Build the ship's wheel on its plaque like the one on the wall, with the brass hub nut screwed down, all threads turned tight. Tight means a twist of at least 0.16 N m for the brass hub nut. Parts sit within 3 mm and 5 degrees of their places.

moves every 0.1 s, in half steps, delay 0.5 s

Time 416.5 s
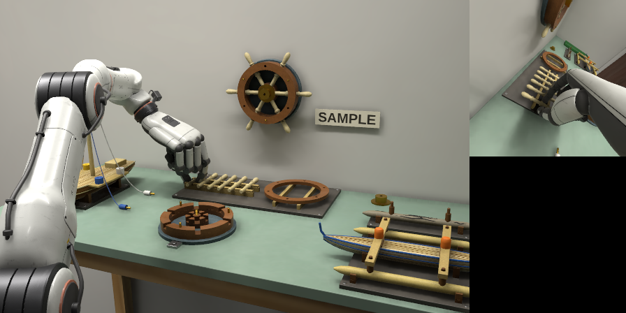C516 R469603556509599508591494459000t530554677i530589678m508551603r487547596l472548588e430534456

Rt502507498
Rt502508497
hold
Rt501506497
hold
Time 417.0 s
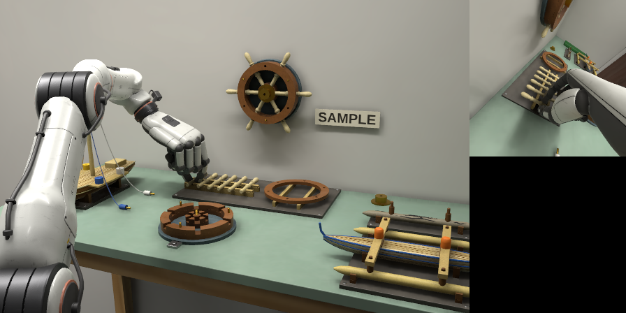C516 R469603556509599508591494459000t530558676i531586678m508551603r487547596l472548588e430534456

hold
hold
R500494497
R502478496500498500500
R501458492500494500500
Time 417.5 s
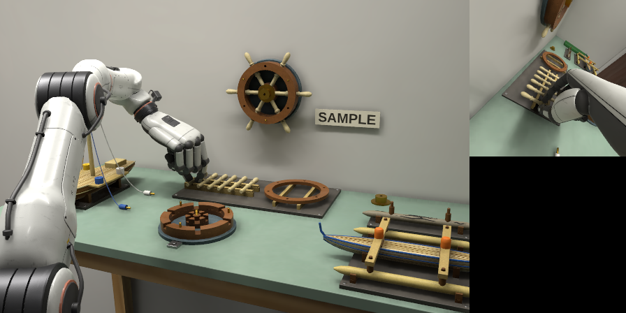C516 R469603556509599508591494459000t531560676i532587678m508551603r487547596l472548588e430534456

R502450476501484502500
R502454459500472503500
R503472446501462504500
R501488440502456503500
R502496434502452503500
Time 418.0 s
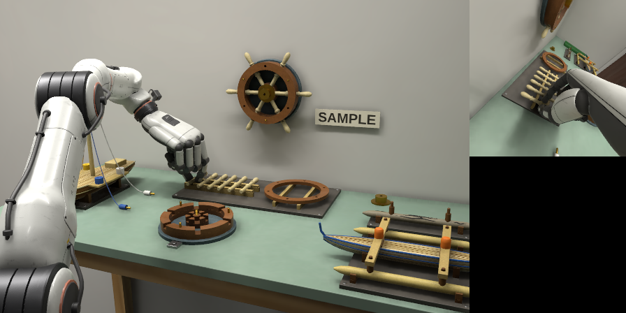C516 R469602556509599507591494460000t532560675i532587678m508551603r487547596l472548588e430534456

R502496427501448504500
R503498422499446506500
R503498422498444504500
R501498423498444504500
R502496424501446504500
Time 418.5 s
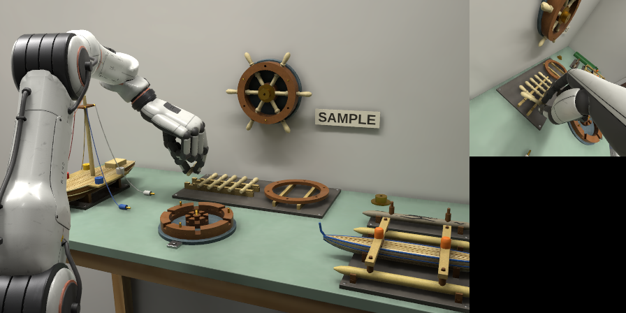C516 R469593546504599510599497487000t532560675i532587678m508551603r487547596l472548588e431516436

R503496432501450504500
R502496442498456504500
R504498450497462502500
R502498454497466502500
R501498457497468502500
